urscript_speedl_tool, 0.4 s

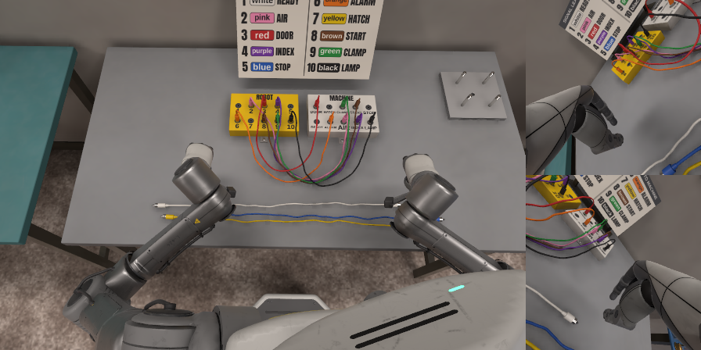R 395 914 374, 30 96 1, 1 -2 100, 10, tips 16 32 134, 17 69 136, 7 47 80, -11 43 71. L -176 913 402, -29 96 0, -10 -3 -99, 9, tips 16 -33 134, 17 -68 136, 7 -47 81, -11 -44 71. Base. Camera 1040, 0 92 40, 100 0 0

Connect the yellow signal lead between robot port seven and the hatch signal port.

speedl(in_tool([0.020, -0.136, 0.083, 0.00, -0.51, -0.01]), a=5) # right
rq_move(232) # right
set_thumb([0.000, 0.000, 0.000]) # right
set_index([0.000, 0.000, 0.000]) # right
set_middle([0.000, 0.000, 0.000]) # right
set_ring([0.000, 0.000, 0.000]) # right
speedl(in_tool([-0.082, 0.139, 0.134, 0.01, -0.51, -0.14]), a=5) # left
rq_move(232) # left
set_thumb([0.000, 0.000, 0.000]) # left
set_index([0.000, 0.000, 0.000]) # left
set_middle([0.000, 0.000, 0.000]) # left
set_ring([0.000, 0.000, 0.000]) # left
set_base([0.000, 0.000, 0.000])
